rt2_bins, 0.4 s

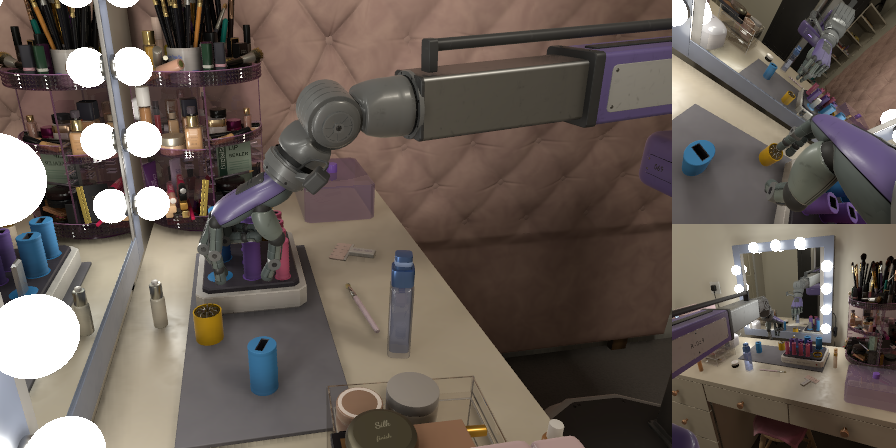R 846 118 114, 0 0 -100, 99 -11 0, 43, tips 15 18 122, 24 77 123, 6 77 123, -8 31 78, -18 32 70. Camera 816 745 447, -13 -91 -40, -99 14 0

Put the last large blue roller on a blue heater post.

0 117 185 113 128 128 144 135 128 128 128 128 128 128 128 128 128 128 128 128 128 128 128
